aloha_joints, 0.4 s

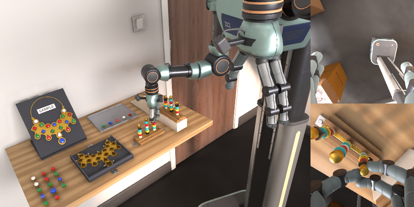R joints -6 -1 103 0 -97 118, 385 -231 79, 0 1 -100, -47 -88 0, 0, tips 0 -10 129, 12 14 131, -12 -4 127. L joints 16 99 129 -73 97 -52, 349 385 495, 0 0 -100, 0 -100 0, 126, tips 0 75 145, 12 -74 147, -12 -74 147. Torso joints 896. Base. Camera 630 745 739, -22 -84 -49, -95 29 -8
[0.281, 1.733, 2.243, -1.269, 1.692, -0.903, 1.00, 0.000, 0.075, 0.145, 0.012, -0.074, 0.147, -0.012, -0.074, 0.147, -0.102, -0.013, 1.798, -0.006, -1.695, 2.057, 0.00, 0.000, -0.010, 0.129, 0.012, 0.014, 0.131, -0.012, -0.004, 0.127, 0.896, 0.000, 0.000, 0.000]

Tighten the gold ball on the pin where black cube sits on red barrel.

[0.277, 1.743, 2.243, -1.265, 1.683, -0.905, 1.00, 0.000, 0.075, 0.145, 0.012, -0.074, 0.147, -0.012, -0.074, 0.147, -0.096, -0.023, 1.790, -0.028, -1.697, 2.362, 0.00, 0.000, 0.004, 0.120, 0.012, -0.005, 0.120, -0.012, -0.010, 0.122, 0.896, 0.000, 0.000, 0.000]
